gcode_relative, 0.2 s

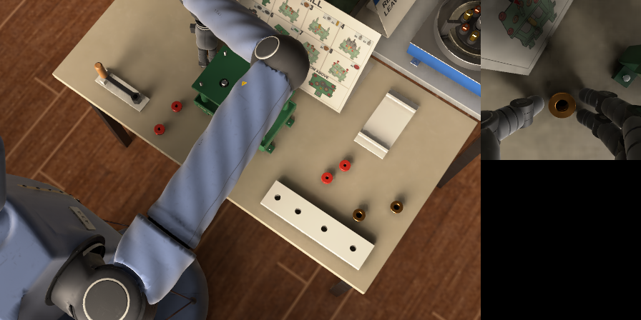R 776 133 782, -1 0 -100, -87 -50 0, 44, tips 0 -34 177, 15 32 178, -15 32 178. Base. Camera 196 -504 2509, 19 20 -96, 59 -81 -5

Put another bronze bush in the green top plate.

G91 G1 X0.5 Y0.1 Z3.4 A0.0 B0.0 C0.0 S44.0
